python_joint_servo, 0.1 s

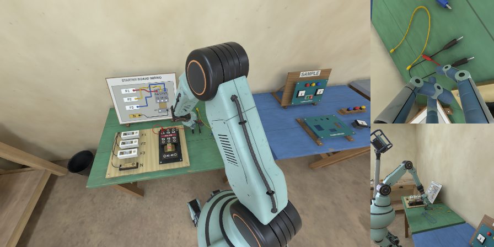R joints -10 35 113 -74 34 -22, 500 -41 64, 29 -48 -83, -7 85 -52, 26, tips 0 28 103, 14 9 147, -15 8 147. Torso joints 277. Base. Head -20 53. Camera 42 185 718, 56 -20 -80, -34 -94 0
arm.servo_j([-0.171, 0.610, 1.970, -1.299, 0.593, -0.386])
arm.gripper.move(0.026)
arm.move_thumb(0.000, 0.028, 0.103)
arm.move_index(0.014, 0.009, 0.147)
arm.move_middle(-0.015, 0.008, 0.147)
torso.move(0.277)
base.move(0.000, 0.000, 0.000)
head.move(-0.345, 0.927)

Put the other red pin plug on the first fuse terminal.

arm.servo_j([-0.192, 0.659, 1.964, -1.414, 0.677, -0.386])
arm.move_thumb(0.000, 0.028, 0.102)
arm.move_index(0.015, 0.009, 0.147)
arm.move_middle(-0.015, 0.009, 0.147)
